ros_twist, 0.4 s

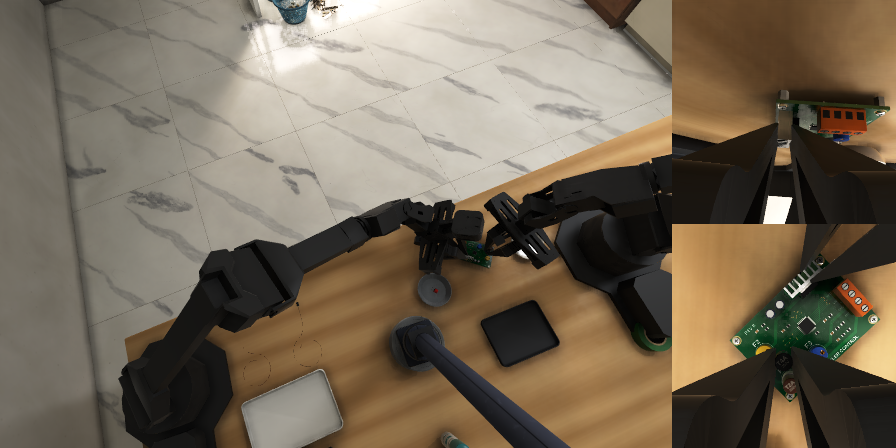R 125 -216 37, -5 24 -97, 97 24 1, 7. L 134 -162 27, -45 -63 -63, 81 -58 0, 6. Camera 16 130 735, 35 -7 -93, -30 -95 -4

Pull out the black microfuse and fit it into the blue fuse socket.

right_twist: {linear: {x: 0.049, y: 0.006, z: -0.011}, angular: {x: 0.00, y: -0.01, z: -0.01}}
right_gripper: {position: 0.003}
left_twist: {linear: {x: 0.000, y: 0.000, z: 0.000}, angular: {x: 0.00, y: 0.00, z: 0.00}}
left_gripper: {position: 0.001}
